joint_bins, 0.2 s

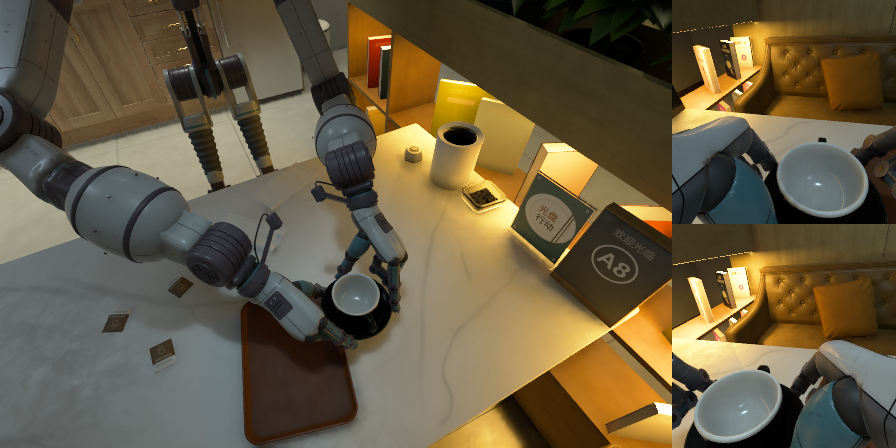R joints 79 26 -82 69 62 -26 56, 869 40 62, -4 59 -81, 100 6 -1, 73, tips 20 -7 154, 20 118 155, 9 55 79. L joints 43 13 -21 88 4 -64 63, 843 124 63, 25 -39 -89, -85 -52 -1, 77, tips 19 8 153, 20 -123 155, 9 -56 79. Torso joints 509. Camera 1170 -66 691, -62 24 -75, 41 91 -4

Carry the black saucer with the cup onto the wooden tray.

127 138 129 131 131 129 127 125 128 128 128 128 128 128 128 128 128 136 127 111 121 129 131 138 133 128 128 128 128 128 128 128 128 128 128
